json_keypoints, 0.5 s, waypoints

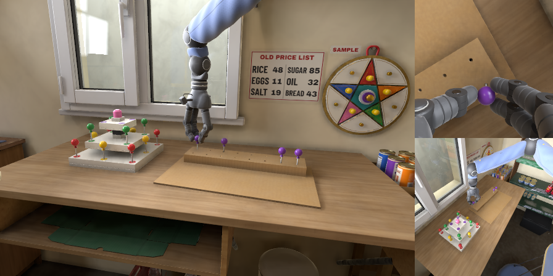R 836 -289 937, -1 1 -100, 64 77 0, 15, tips 0 -19 176, 15 17 177, -15 19 178. Base. Camera -104 -498 1196, 95 17 -26, 19 -98 2
{"arm": {"points": [837.2, -290.6, 1057.5, 825.0, -302.6, 937.4, 847.4, -275.5, 937.6], "thumb": [0.0, -19.4, 176.2], "index": [15.2, 17.4, 177.4], "middle": [-15.2, 19.3, 178.1]}, "base": [0.0, 0.0, 0.000]}

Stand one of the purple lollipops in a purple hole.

{"arm": {"points": [829.7, -277.6, 1114.1, 822.3, -283.7, 994.1, 835.0, -268.3, 994.2], "thumb": [0.0, -13.3, 174.2], "index": [15.2, 14.5, 176.4], "middle": [-15.2, 13.8, 176.2]}}
